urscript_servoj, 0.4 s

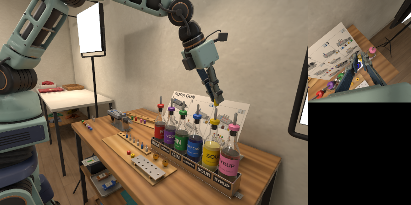R joints 44 35 -6 75 22 44 -35, 547 -482 321, 46 -21 -86, -42 -91 -1, 14. Torso joints 447. Base. Camera 63 -734 422, 63 74 -24, 77 -64 1
servoj([0.7599, 0.6124, -0.1106, 1.3020, 0.3874, 0.7729, -0.6161])
rq_move(229)
set_torso([0.447])
set_base([0.000, 0.000, 0.0000])

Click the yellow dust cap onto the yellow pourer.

servoj([0.7608, 0.6116, -0.1129, 1.3044, 0.3862, 0.7661, -0.6162])
rq_move(255)
